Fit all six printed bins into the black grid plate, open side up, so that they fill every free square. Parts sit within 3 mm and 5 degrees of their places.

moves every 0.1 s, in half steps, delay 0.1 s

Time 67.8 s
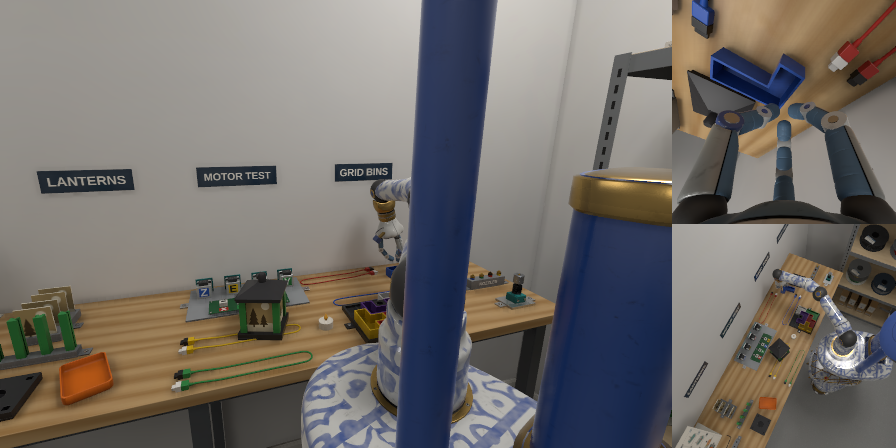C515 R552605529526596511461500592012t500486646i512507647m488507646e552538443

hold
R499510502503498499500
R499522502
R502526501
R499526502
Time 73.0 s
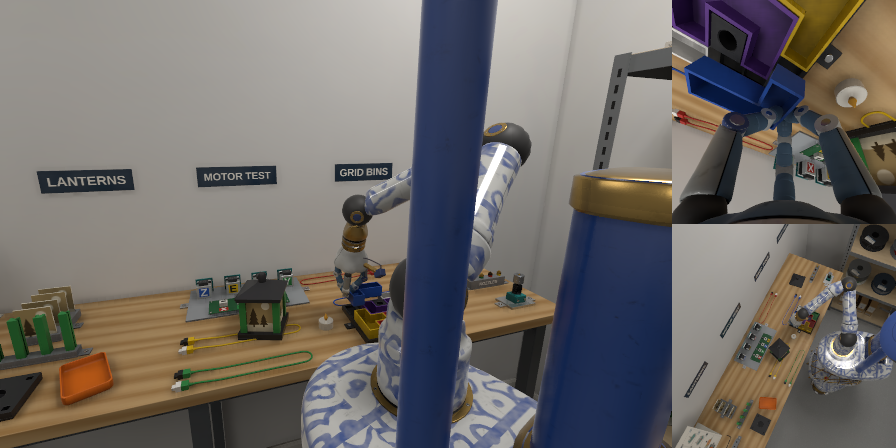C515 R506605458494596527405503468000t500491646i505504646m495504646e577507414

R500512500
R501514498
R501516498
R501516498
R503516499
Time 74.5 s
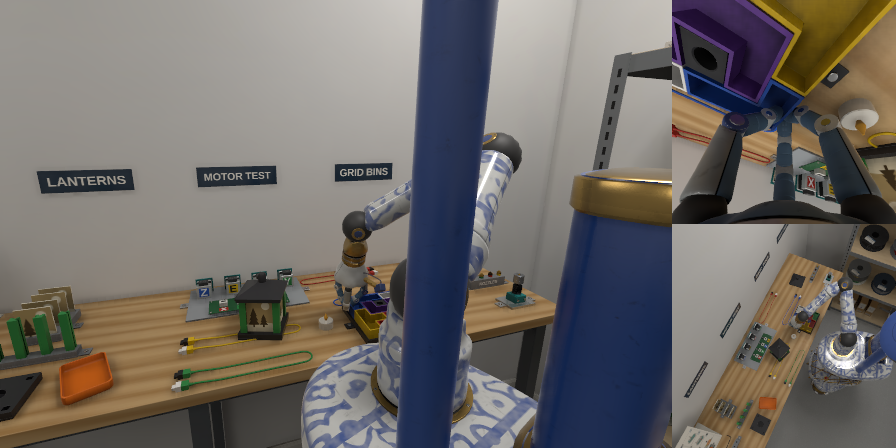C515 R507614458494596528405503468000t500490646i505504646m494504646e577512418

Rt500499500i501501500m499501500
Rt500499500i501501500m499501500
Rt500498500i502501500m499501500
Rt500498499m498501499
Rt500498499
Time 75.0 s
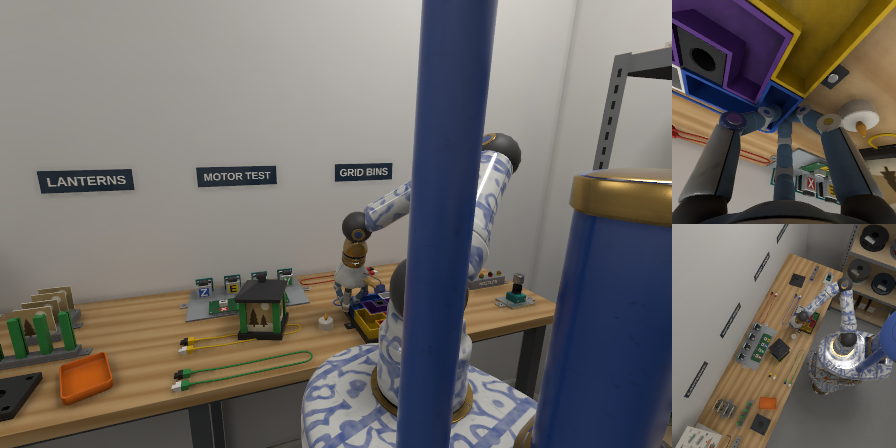C515 R507614458494596528405503468005t500487646i508506646m492506646e577512419

Rt500500499
Rt500500501i503501500m497501501
R500496500
R500484500i503501500
R500464500t500499500m498500500
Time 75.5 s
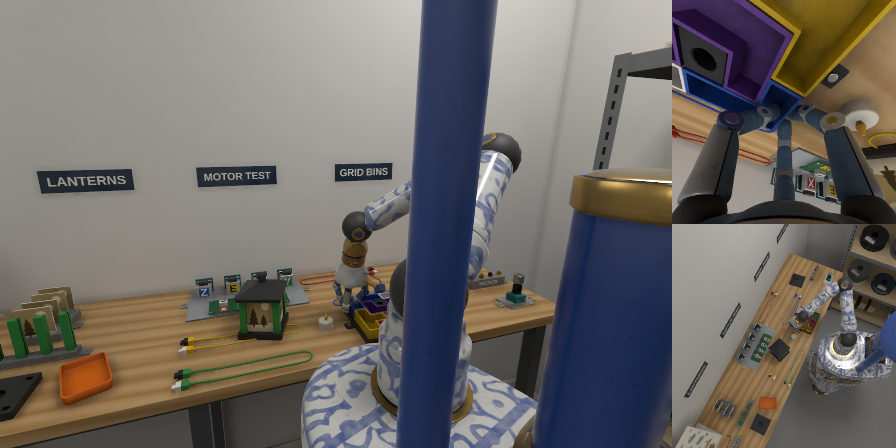C515 R507614458494596527405503468010t500486646i510507646m489507646e577512419

R503426499m499500500e510466459
R510396497498500499500e519460441
R520390492496500501500e527466435
R530404487494500500500i501500500e532480439
R543440481490500499500e535496451
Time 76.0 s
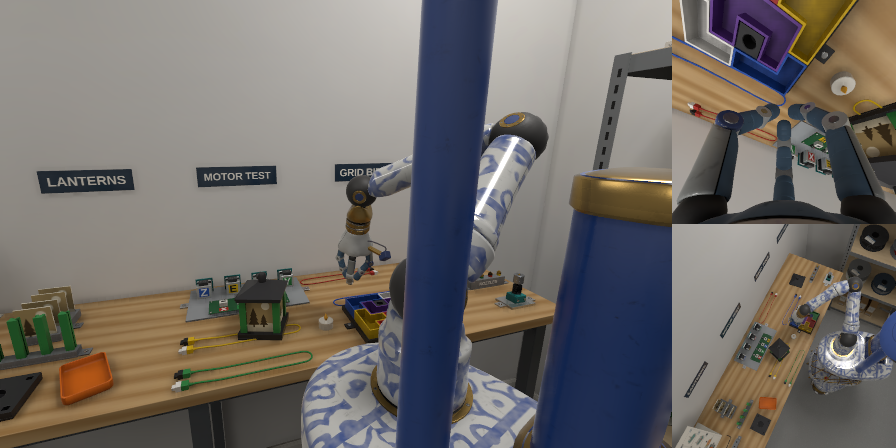C515 R511588456494597525405502469012t500485646i512507646m488507646e583502403

R549476477488500498500e535508462
R545494480490500498500e530512470
R536500481492500497500e523512478
R524504487494500498500e515508488
R510504495
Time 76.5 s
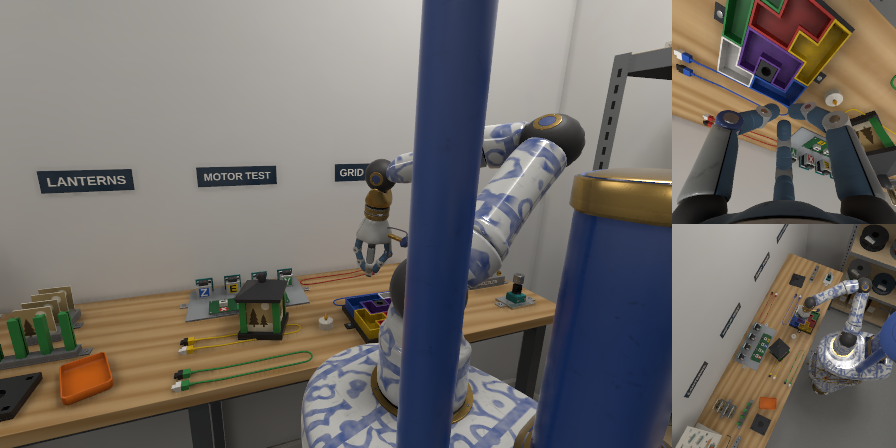C515 R521585450495598518405501468012t500485646i512507646m488507646e589504396

R504502499498500499500
hold
hold
hold
hold
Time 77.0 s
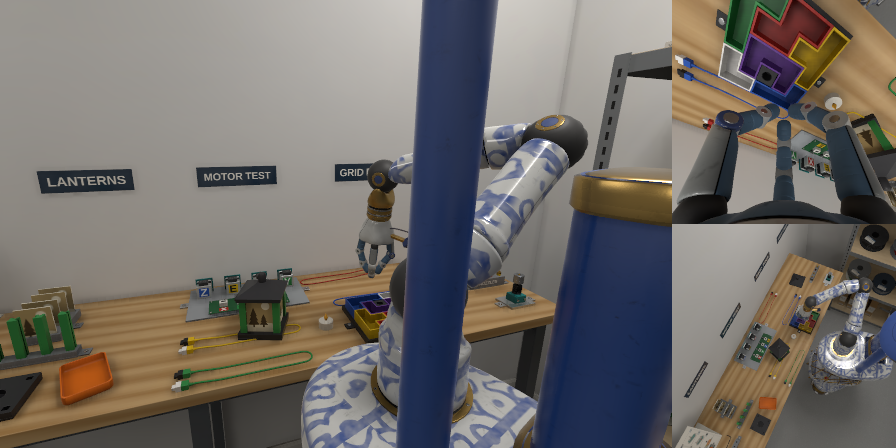C515 R522586450496599516405501468012t500485646i512507646m488507646e590505395

hold
hold
hold
hold
hold
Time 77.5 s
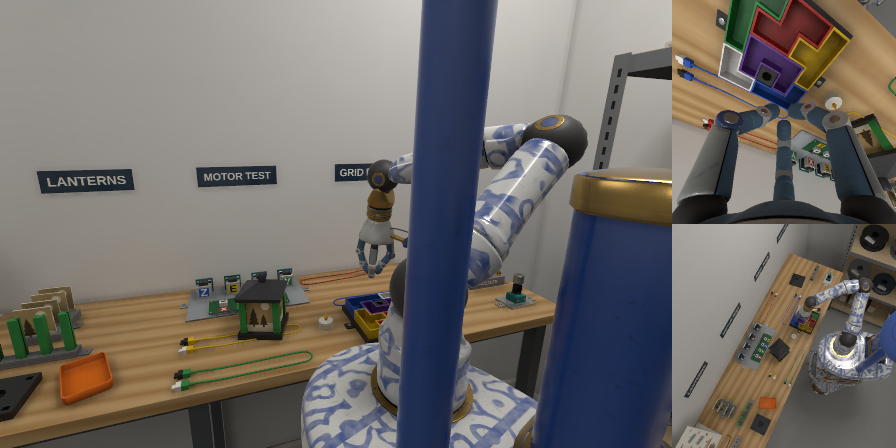C515 R522586450496599516405501468012t500485646i512507646m488507646e590505395

done
